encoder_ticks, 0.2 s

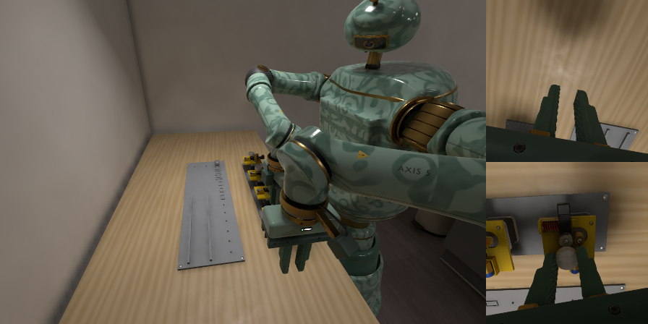R joints 110 -11 -108 89 -103 84 -118, 377 119 84, 0 0 -100, -18 98 0, 23. L joints 125 73 -115 115 128 -103 -17, 429 366 147, 0 -1 -100, 100 0 0, 18. Torso joints 283. Base. Camera 567 620 495, -16 -87 -47, -99 17 1
3305,1927,820,3063,881,2998,705,23,3465,2877,737,3361,3509,874,1856,18,283,0,0,2048

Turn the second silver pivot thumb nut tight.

3288,1932,837,3062,853,3024,942,0,3466,2877,737,3361,3509,873,1856,18,283,0,0,2048
